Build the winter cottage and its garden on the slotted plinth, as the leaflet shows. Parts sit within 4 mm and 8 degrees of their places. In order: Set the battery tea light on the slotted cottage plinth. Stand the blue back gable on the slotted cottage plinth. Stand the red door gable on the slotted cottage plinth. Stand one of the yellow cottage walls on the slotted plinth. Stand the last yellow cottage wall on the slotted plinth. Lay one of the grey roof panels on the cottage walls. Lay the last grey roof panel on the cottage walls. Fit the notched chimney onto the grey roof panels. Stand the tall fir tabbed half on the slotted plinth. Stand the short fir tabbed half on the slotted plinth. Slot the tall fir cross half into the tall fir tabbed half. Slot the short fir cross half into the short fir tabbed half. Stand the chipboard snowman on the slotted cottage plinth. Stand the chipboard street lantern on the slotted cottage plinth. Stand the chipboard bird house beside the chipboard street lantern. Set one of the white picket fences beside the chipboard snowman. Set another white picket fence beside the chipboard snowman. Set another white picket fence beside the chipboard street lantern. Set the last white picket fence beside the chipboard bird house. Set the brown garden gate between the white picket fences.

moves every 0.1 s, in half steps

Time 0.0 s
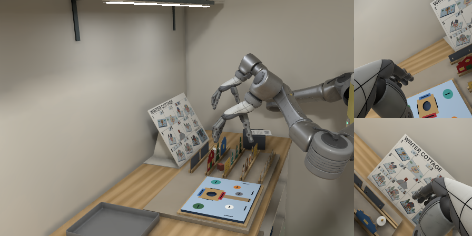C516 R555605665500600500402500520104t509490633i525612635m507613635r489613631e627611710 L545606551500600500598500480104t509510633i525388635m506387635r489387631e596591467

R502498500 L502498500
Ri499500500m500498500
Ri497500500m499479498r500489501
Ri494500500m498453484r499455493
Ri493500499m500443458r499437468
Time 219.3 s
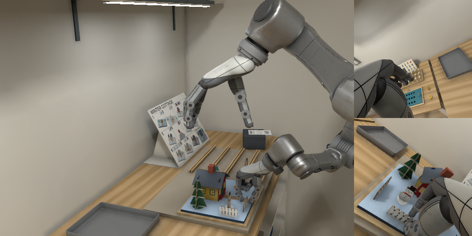C516 R552651522493600503410492543005t516535634i517566636m507547580r490544571e650625556 L519554430500600500599500487104t509510633i525388635m506387635r489387631e576539350

R517458527
R529464555e520492541
R539476581500500498500e537486561
R544486594e551482570
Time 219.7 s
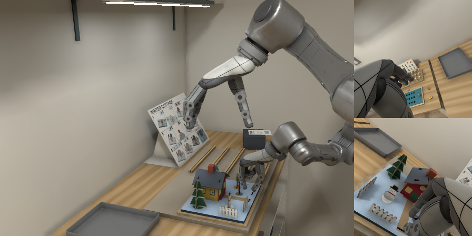C516 R557644531493600503410493543005t516535634i517566636m507547580r490544571e655623563 L519554430500600500599500487104t509510633i525388635m506387635r489387631e576539350

R546490602500500498500e560476572
R546494602500498498500
R546496600500498498500
R548496600500500498500
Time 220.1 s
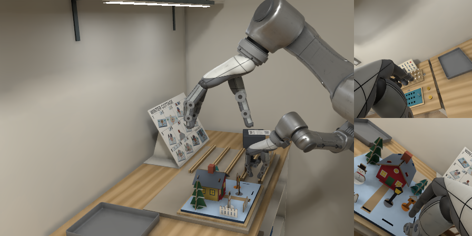C516 R567642553495600502410494542005t516535634i517566636m507547580r490544571e669617578 L519554430500600500599500487104t509510633i525388635m506387635r489387631e576539350

R548496602500500498500e567454567
R546498602500500498500e565448567
R546498602500498498500
R546498602500498498500
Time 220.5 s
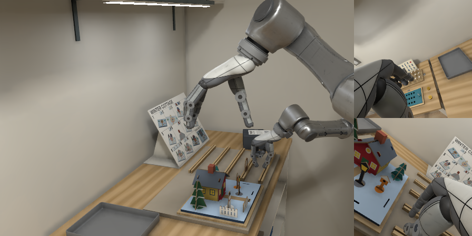C516 R577642575496600501409496542005t516535634i517566636m507547580r490544571e685606592 L519554430500600500599500487104t509510633i525388635m506387635r489387631e576539350

R546500600500500498500
R548500600501500498500
R548502600501500498500
R548502600500500498500e548430538
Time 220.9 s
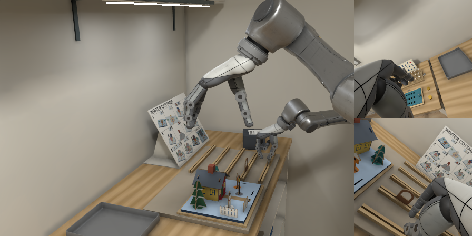C516 R585642593498600501409498541005t516535634i517566636m507547580r490544571e698593601 L519554430500600500599500487104t509510633i525388635m506387635r489387631e576539350

R546506600500500498500
R545508596
R536518576500500498500
R524524550
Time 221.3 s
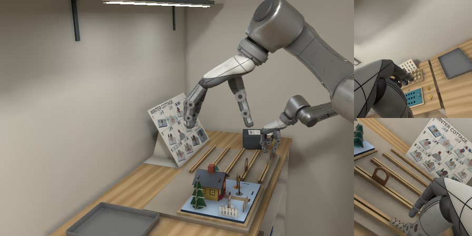C516 R595645616500600500409500541005t516535634i517566636m507547580r490544571e706580607 L519554431500600500599500487104t509510633i525388635m506387635r489387631e576539350

R512516524
R505504505
hold
hold
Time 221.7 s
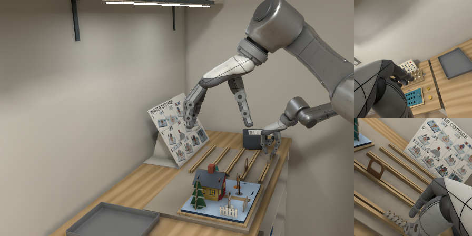C516 R596647619500600500409500541005t516535634i517566636m507547580r490544571e707579607 L519554430500600500599500487104t509510633i525388635m506387635r489387631e576539350

hold
hold
hold
R501500496
hold
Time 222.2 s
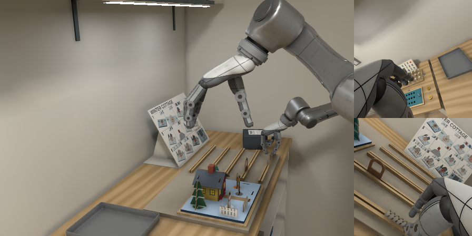C516 R596647619500600500409500541005t516535634i517566636m507547580r490544571e707580607 L519554430500600500599500487104t509510633i525388635m506387635r489387631e576539350

hold
hold
R500510500
R500524500500498500500t500501500i500497500
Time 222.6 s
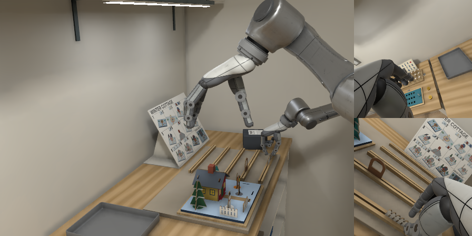C516 R596649619500600500409500541005t516535634i517565636m507547580r490544571e706580606 L519554430500600500599500487104t509510633i525388635m506387635r489387631e576539350

R500530500t501505500i501493500
R502528500
R502518500t501504500i501493499
Rt501504500i501495499
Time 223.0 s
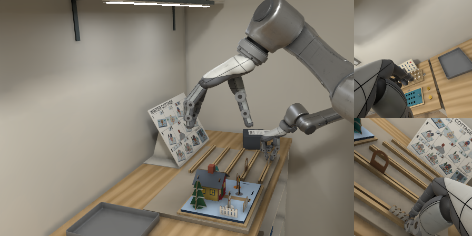C516 R596654619500600500408500540000t517540634i518558636m507547580r490544571e706584604 L519554430500600500599500487104t509510633i525388635m506387635r489387631e576539350

hold
Rt500502499i500497499m500500499
Rt500504498i500494498m500500497r500500497
Ri501494498m500500496
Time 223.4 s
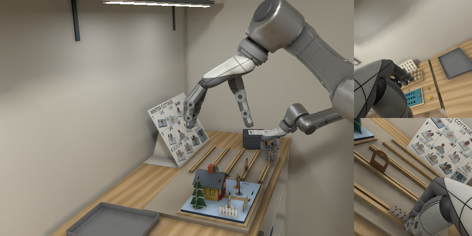C516 R596654619500600500408500540000t517541634i518557636m507547578r490544570e706584604 L519554430500600500599500487104t509510633i525388635m506387635r489387631e576539350

R501494498t500506498i501494498r500500497
R501478498m500500497r500500497
R500462492t500506499m500500497r500500497
R488458466t500506499m500500497r500501497
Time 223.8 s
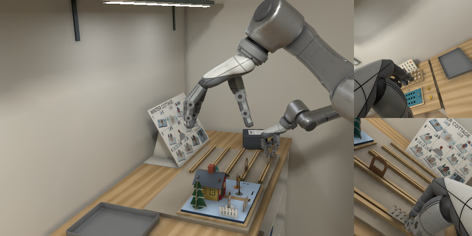C516 R596649618500600500408500540000t517541634i518557635m507547574r490544566e706582605 L519554431500600500599500487104t509510633i525388635m506387635r489387631e576539350

R475462438500502502500
R464470416
R458480407502500501500t500505498i501494498m500500498r500501499
R457486403502500501500e449556477
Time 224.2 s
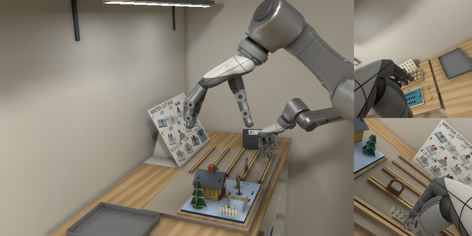C516 R588644600499600501409498541000t517541634i518557636m507547572r490545564e701590602 L519554430500600500599500487104t509510633i525388635m506387635r489387631e576539350

R457490403500502502500e444558472
R457490403e439560467
R459490403500500502500e436560462
R459490403500500502500e433558458
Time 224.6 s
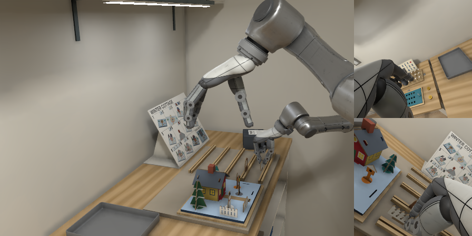C516 R579642582498600502409497542000t517541634i518556635m507547571r489545564e689602595 L519554430500600500599500487104t509510633i525388635m506387635r489387631e576539350

R457490403e428556453
R457492403500502502500e424552448
R458496405e428548445
R460504407500500502500e431542440
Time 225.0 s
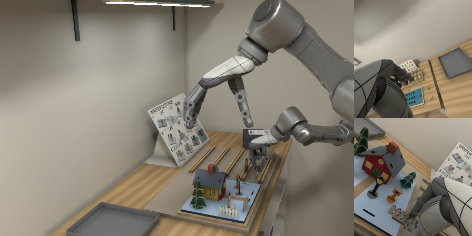C516 R569641559496600503410495543000t517541634i518556635m507547571r489545564e673614584 L519554430500600500599500487104t509510633i525388635m506387635r489387631e576539350

R463516412500500502500e441538440
R473532438e467526454
R487542470e490512476
R498530490499500502500e502504491
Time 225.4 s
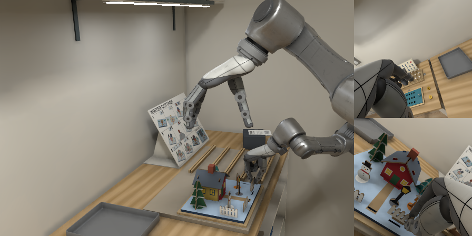C516 R563648548496600503410495543000t517541634i518556635m507547571r489545564e666619574 L519554430500600500599500487104t509510633i525388635m506387635r489387631e576539350

hold
hold
R502498501500500500500
hold
